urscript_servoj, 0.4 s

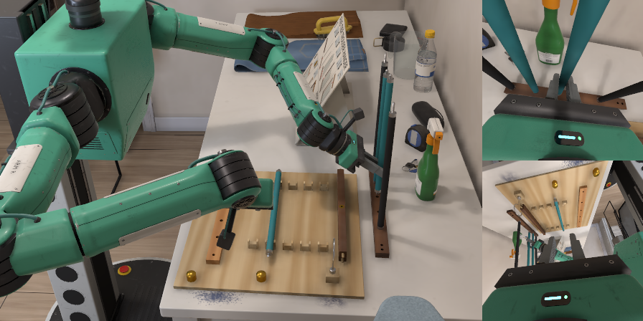R joints 102 86 -97 116 -52 75 -64, 448 -349 1045, 0 65 -76, -100 -1 0, 29. L joints 69 23 -91 91 15 -68 86, 741 48 854, 82 -1 -57, 0 -100 1, 15. Torso joints 611. Base. Camera 580 -1228 1757, -13 81 -57, 99 12 -5
servoj([1.7733, 1.5075, -1.6853, 2.0277, -0.9023, 1.3044, -1.1193]) # right
rq_move(187) # right
servoj([1.2129, 0.3958, -1.5961, 1.5814, 0.2537, -1.1832, 1.5027]) # left
rq_move(220) # left
set_torso([0.611])
set_base([0.000, 0.000, 0.0000])

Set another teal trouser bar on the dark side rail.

servoj([1.1992, 0.3894, -1.5985, 1.5672, 0.2387, -1.1739, 1.5085]) # left
rq_move(255) # left
set_base([0.000, 0.000, 0.0001])
